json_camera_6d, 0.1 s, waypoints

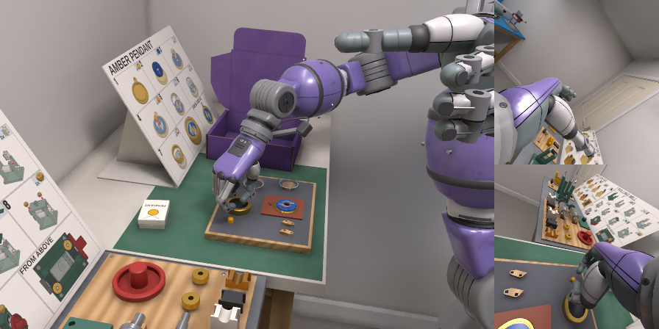R -21 83 876, -7 89 44, -66 29 -69, 7, tips 17 31 106, 18 63 108, 6 44 74, -10 40 66. L 103 -72 313, -94 14 -32, -35 -43 83, 96, tips 15 12 123, 21 -106 124, 4 -106 125, -13 -107 122. Base. Camera 540, 5 -88 -48
{"right": {"position": [-0.021, 0.083, 0.876], "rotation": [0.750, 0.338, -0.568, -0.657, 0.293, -0.694], "gripper": 0.007, "thumb": [0.017, 0.031, 0.106], "index": [0.018, 0.063, 0.108], "middle": [0.006, 0.044, 0.074], "ring": [-0.010, 0.040, 0.066]}, "left": {"position": [0.103, -0.072, 0.313], "rotation": [0.020, -0.889, -0.457, -0.346, -0.435, 0.831], "gripper": 0.096, "thumb": [0.015, 0.012, 0.123], "index": [0.021, -0.106, 0.124], "middle": [0.004, -0.106, 0.125], "ring": [-0.013, -0.107, 0.122]}, "base": [0.000, 0.000, 0.000]}

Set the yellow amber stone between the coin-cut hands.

{"right": {"position": [-0.032, 0.092, 0.875], "rotation": [0.457, 0.444, -0.771, -0.885, 0.136, -0.446], "gripper": 0.007, "thumb": [0.018, 0.030, 0.106], "index": [0.018, 0.062, 0.107], "middle": [0.006, 0.043, 0.073], "ring": [-0.010, 0.040, 0.065]}, "left": {"position": [0.103, -0.072, 0.313], "rotation": [0.020, -0.889, -0.457, -0.346, -0.435, 0.831], "gripper": 0.096, "thumb": [0.015, 0.012, 0.123], "index": [0.021, -0.106, 0.124], "middle": [0.004, -0.106, 0.125], "ring": [-0.013, -0.107, 0.122]}, "base": [0.000, 0.000, 0.001]}
